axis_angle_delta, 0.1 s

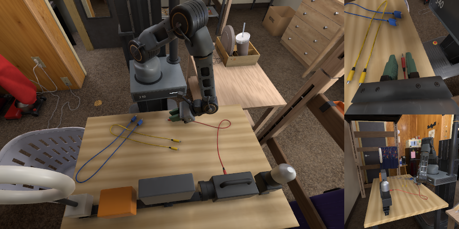R 337 90 39, -17 -84 -51, -98 19 1, 23. Base. Camera 785 2 667, -59 11 -80, 18 98 0

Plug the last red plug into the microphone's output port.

position: 0.0 -0.1 -1.3; rotation: -0.01 0.00 1.00 0.5
base: 0.0 0.0 0.0
